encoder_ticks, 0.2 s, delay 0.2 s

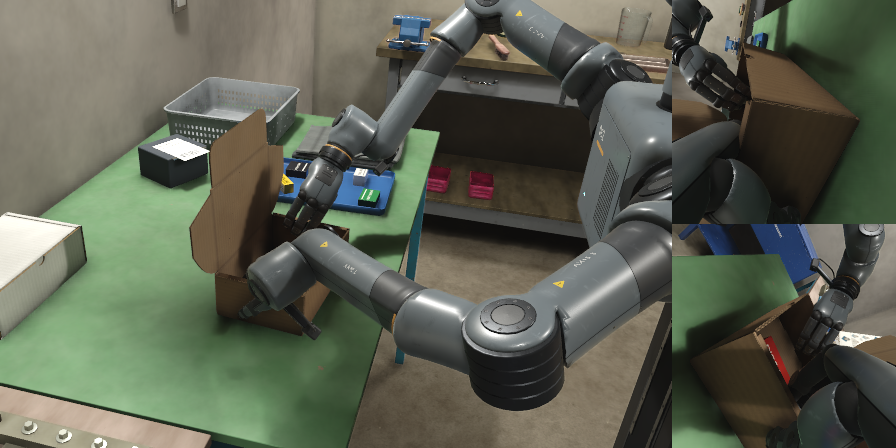R joints 110 58 -141 104 52 17 13, 613 -114 919, 43 6 -90, 1 100 7, 5, tips 17 35 123, 24 57 125, 6 55 124, -13 55 120. L joints 54 60 -63 98 99 -30 -76, 653 111 888, 58 -14 -80, 14 99 -7, 6, tips 15 -33 122, 24 -56 124, 6 -57 124, -14 -58 121. Torso joints 645. Base. Camera 381 963 1548, 14 -86 -49, -98 -18 5
3304,2706,441,3236,2636,2239,2192,5,17,35,123,24,57,125,6,55,124,-13,55,120,2660,2731,1331,3162,3172,1701,1183,6,15,-33,122,24,-56,124,6,-57,124,-14,-58,121,645,0,0,2048

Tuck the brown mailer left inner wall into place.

3303,2699,440,3230,2637,2242,2195,0,18,48,119,23,50,122,6,50,122,-13,54,120,2624,2738,1321,3182,3122,1779,1167,0,18,-39,122,24,-51,123,6,-54,124,-14,-57,121,644,0,0,2048
